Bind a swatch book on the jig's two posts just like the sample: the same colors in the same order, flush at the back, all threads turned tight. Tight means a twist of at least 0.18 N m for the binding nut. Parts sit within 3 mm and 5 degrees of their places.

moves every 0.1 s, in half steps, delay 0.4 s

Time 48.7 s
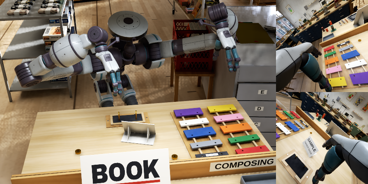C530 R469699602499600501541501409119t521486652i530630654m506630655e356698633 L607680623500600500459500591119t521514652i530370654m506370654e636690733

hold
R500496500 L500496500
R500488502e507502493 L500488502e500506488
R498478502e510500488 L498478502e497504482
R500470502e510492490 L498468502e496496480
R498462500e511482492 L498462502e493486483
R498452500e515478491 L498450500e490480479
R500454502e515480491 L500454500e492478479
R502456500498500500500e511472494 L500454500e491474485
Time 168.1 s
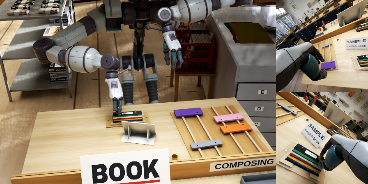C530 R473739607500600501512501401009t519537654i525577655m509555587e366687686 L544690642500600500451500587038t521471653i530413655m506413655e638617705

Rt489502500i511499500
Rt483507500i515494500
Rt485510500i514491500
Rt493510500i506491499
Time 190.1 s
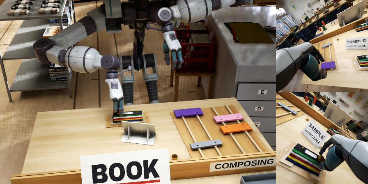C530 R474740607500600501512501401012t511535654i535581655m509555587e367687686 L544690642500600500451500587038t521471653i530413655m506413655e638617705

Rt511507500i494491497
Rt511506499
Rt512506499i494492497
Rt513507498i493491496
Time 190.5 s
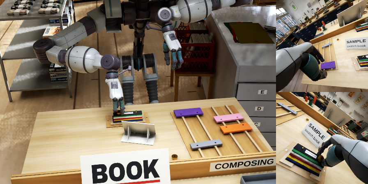C530 R473740607500600501512501401000t506546653i539571654m509555587e367687686 L544690642500600500451500587038t521471653i530413655m506413655e638617705

Rt514509497i493491496
Rt514510496i493490495
Rt514512496i494489496
Rt513513496i495489496
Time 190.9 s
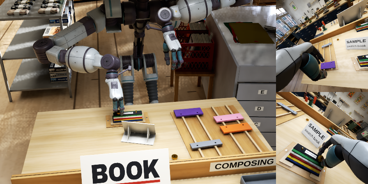C530 R473740607500600501512501401001t509543653i536573655m509555587e367687686 L544690642500600500451500587038t521471653i530413655m506413655e638617705

hold
Rt504499500i498503500
Rt501496499i499506500
Ri501506500
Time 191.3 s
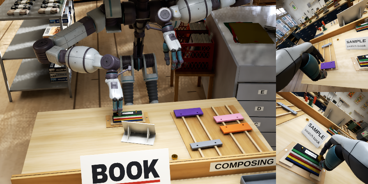C530 R473740607500600501512501401008t517537653i527577655m509555587e366687686 L543690642500600500451500587038t521471653i530413655m506413655e638617705

Rt495499500i506503500
R500500500t488503500i512498500
Rt483508500i515493500
Rt486509500i513491500
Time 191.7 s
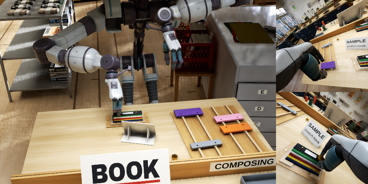C530 R473740607500600501512501401014t521534653i524581654m509555587e366687687 L543690642500600500451500587038t521471653i530413655m506413655e638617705

Rt495510500i505490499
Rt505512500i496488498
Rt511514498i492486496
Rt512508499i493490497
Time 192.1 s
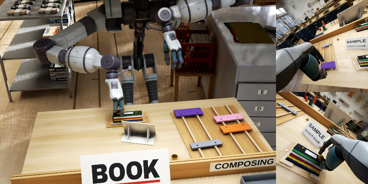C530 R473740607500600501512501401009t507538653i538579655m509555587e367687686 L544690642500600500451500587038t521471653i530413655m506413655e638617705

Rt512507499
Rt513507499i495491496
Rt513508498i494491496
Rt514508498i493490496
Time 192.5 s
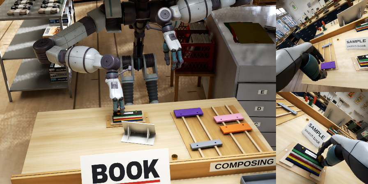C530 R473740607500600501512501401000t505546653i539572655m509555587e366687686 L544690642500600500451500587038t521471653i530413655m506413655e638617705

Rt514509497i492490496
Rt514510496i493489495
Rt513512496i494488496
Rt511514496
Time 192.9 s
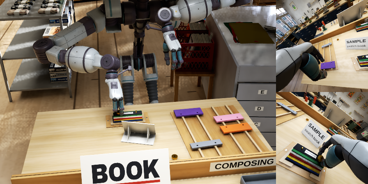C530 R473740607500600501512500401002t510543653i535575655m509555587e366687686 L544690642500600500451500587038t521471653i530413655m506413655e638617705

Rt504499500i497501500
Rt501497500i499504500
Rt500495499i500505499
R502500500t497497499i503503499
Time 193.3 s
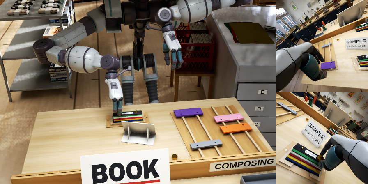C530 R473740607500600501512501401009t519538653i525578655m509555587e366687687 L543690642500600500451500587038t521471653i530413655m506413655e638617705

Rt490500500i509500500
Rt485506500i515495500
Rt484509500i515491500
Rt491510500i508491500
